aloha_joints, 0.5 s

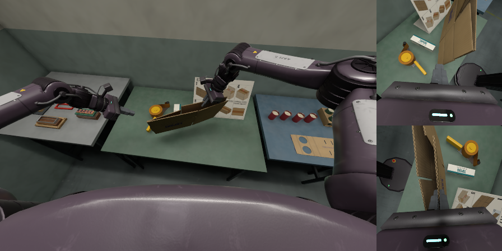R joints 95 27 -107 74 -59 23 -147, 585 -69 342, 0 39 -92, 95 30 13, 3. L joints 88 78 -102 100 -46 24 -128, 510 295 348, 27 -58 -77, -91 -42 0, 0. Torso joints 910. Base. Camera 127 3 847, 54 1 -84, 2 -100 0
[1.544, 1.367, -1.788, 1.739, -0.800, 0.423, -2.234, 0.00, 1.659, 0.473, -1.871, 1.293, -1.023, 0.401, -2.557, 0.03, 0.910, 0.000, 0.000, 0.000]

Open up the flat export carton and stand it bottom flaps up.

[1.554, 1.311, -1.789, 1.693, -0.843, 0.478, -2.315, 0.00, 1.679, 0.391, -1.936, 1.121, -1.124, 0.573, -2.651, 0.00, 0.910, 0.000, 0.000, 0.000]
